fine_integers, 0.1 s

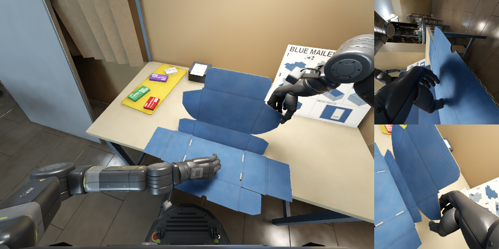R 413 -305 972, -29 -5 -96, 94 17 -30, 35, tips 15 24 124, 21 75 126, 4 72 125, -12 70 122, -28 72 109. L 320 -72 798, 69 -25 -68, 25 96 -10, 40, tips 14 -19 124, 22 -74 126, 4 -74 125, -12 -75 122, -27 -77 109. Base. Head 0 49. Camera 104 -1 1336, 60 0 -80, 0 -100 0
41339,-30523,97188,-18718,-22497,3354,3510,1546,2367,12397,2124,7503,12556,417,7250,12513,-1238,7014,12176,-2770,7233,10907,32029,-7238,79788,2493,23227,-2436,4017,1411,-1896,12428,2175,-7406,12559,414,-7420,12522,-1235,-7525,12170,-2729,-7714,10921,0,0,0,6,8514

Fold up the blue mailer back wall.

40036,-30641,97179,-17042,-24382,2821,1417,1628,3826,12023,2042,6468,12360,417,6962,12431,-1239,6906,12176,-2761,7163,10906,32055,-7102,79050,2450,23390,-2320,3854,2342,-2101,12423,2175,-7506,12559,412,-7414,12526,-1238,-7585,12165,-2725,-7698,10921,1,1,0,3,8514
